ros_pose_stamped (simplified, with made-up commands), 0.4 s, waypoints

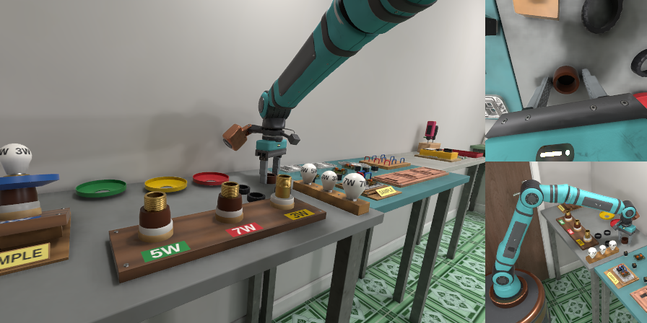R 821 -216 772, -1 0 -100, -38 92 0, 60. Camera 226 237 978, 84 -50 -21, -50 -87 5
pose: {position: {x: 0.8214, y: -0.2160, z: 0.7715}, orientation: {x: 0.194, y: -0.981, z: -0.002, w: 0.004}}
gripper: {position: 0.0603}

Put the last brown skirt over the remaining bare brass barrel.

pose: {position: {x: 0.8217, y: -0.2161, z: 0.7714}, orientation: {x: 0.194, y: -0.981, z: -0.002, w: -0.001}}
gripper: {position: 0.0404}
